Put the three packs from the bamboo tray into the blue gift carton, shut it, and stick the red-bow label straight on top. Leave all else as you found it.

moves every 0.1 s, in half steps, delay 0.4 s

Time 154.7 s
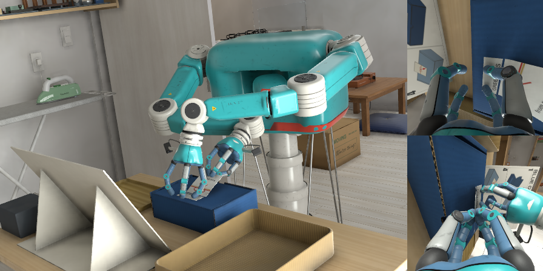C515 R491620591439544434427437525000t500495623i507500623m500507622r494500623e458591656 L472625570474594477498523597044t500528623i529500624m500471623r472500623e557571579

Rt501514491i486499492m502489494r514500491 L503504503
Rt500505497i495500497m501496498r505500497 L508504508
Rt500499500i501500500m500501500r499500500 L517504516
R502498500t500498500i502500500m500502500r498500500 L525504524t500502501r497500501
Rt500497500i503500500m500503500r497500500 L532504530t500503501e522500485
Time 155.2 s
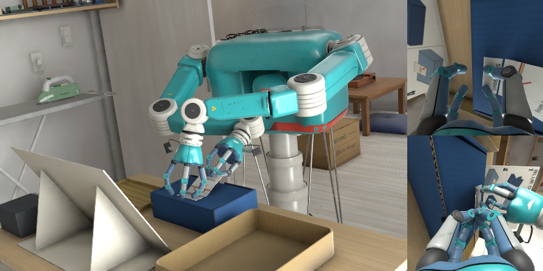C515 R491620591439544434427437525000t500495623i507500623m500507622r494500623e458591656 L472625570474594477498523597043t500528623i529500624m500471623r472500623e557571579

Rt500495500i504500500m500504500r495500500 L527504525r496500501
R500498500t500492500i506500499m500507500r495500500 L519504517t500504501
R500500500t500491500i504500499m500504500r494500501 L508510508r496500501
Rt500490501i502500500m500502501r493500502 L504514501t500505501
R505498505502500499500t500490502r492500503 L502518500
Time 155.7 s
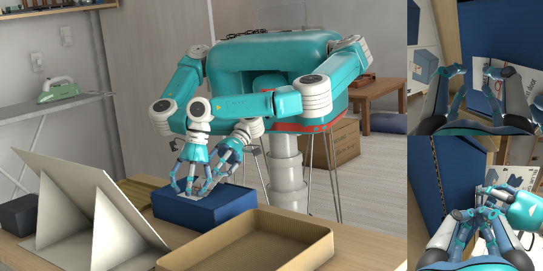C515 R491620591439544434427437525003t500493623i509500624m500509623r492500623e459591656 L476626575474594477497523597042t500527623i529500624m500471623r473500623e561571577

R512496511505500495500t500490503r492500504 Lt500506502r495500502
R518494519508500494500t500497502r493500503
R521496526511500490500t500503501 Lt500507503
R527494531511500488500t500502499i498500499m500497499r505500498e507504498 Lt500508503r495500503
R531492532511500488500t500505497i492500496m500492496r514500493e510502494 Lt500508503r494500503
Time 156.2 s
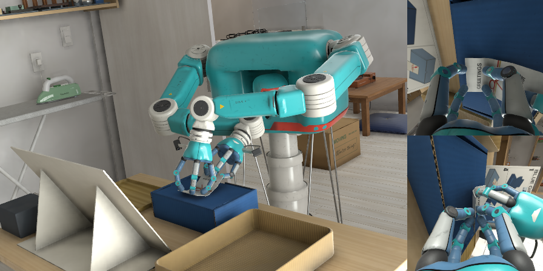C515 R491621591439545434427437525014t500486622i514500623m500514623r488500622e459592656 L478626577474594477497523597041t500526622i529500624m500471623r473500622e562571576

R525494523511500490500t500502500i501500500m500500499r504500498e508496494
R519498517510500492500i502500501m500502501e506488491 Lr493500503
R511498513507500496500t500500501e502486492
R506498508503500497500e501492496 Lt500509503r492500503
Re500496498
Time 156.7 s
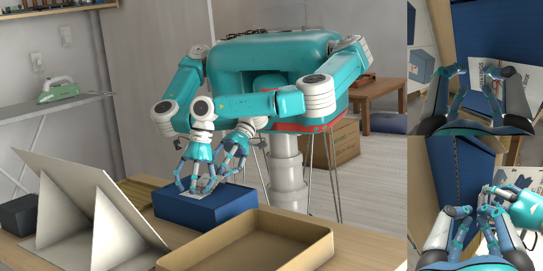C515 R497620597444555438421442520013t500485622i512500622m500511622r487500624e460593656 L478626577474594478497523597042t500527623i529500624m500471623r473500622e562571576

Lr491500503
Lt500510502
hold
Lr490500503
Lt500511502
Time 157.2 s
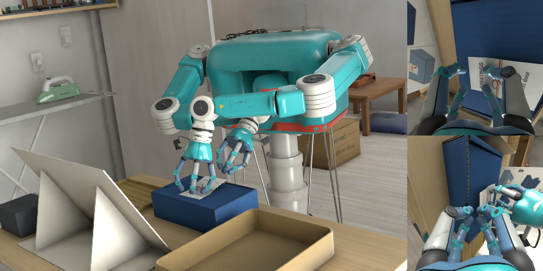C515 R501620600447561441418445517013t500486623i513500623m500513623r487500623e461590654 L478626577474594478497522597042t500527623i529500624m500471623r473500623e562571576

R499500498 Lr489500503
R497500495
hold
Lt500511503r488500503
R500498500
Lr487500503
R502506500502502499500 L502518499498502500500
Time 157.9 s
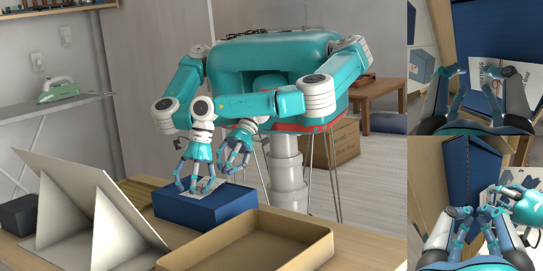C515 R500621600447561441418445517013t500486623i513500623m500513623r487500623e461590654 L478626577474594477497523597043t500528623i529500624m500471623r473500623e562571576

R504522501503502495500 L502518499498504500500t500511503
R505536503506502493500 L502520499500506498500r487500503
R505546503506504493500 L502520500500508498500r487500503
R506544501504502493500 L502520500498510500500t500511502r487500503
R500534498 L502520499498508500500r487500503
R495522497e497504503 L502520499
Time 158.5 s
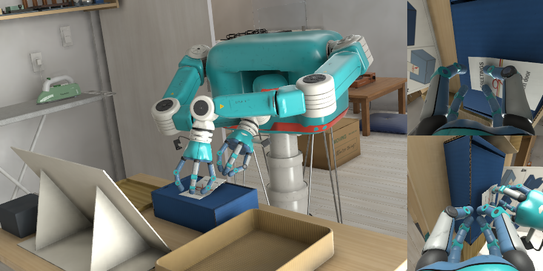C515 R501623600447563442417446517013t500486623i513500623m500513623r487500623e461592655 L478625577474594477499523597043t500528623i529500624m500471623r472500623e562571576

R493512494 L502520499500502498500r487500503
R497506495
Lt500510502
Rm500501500
hold
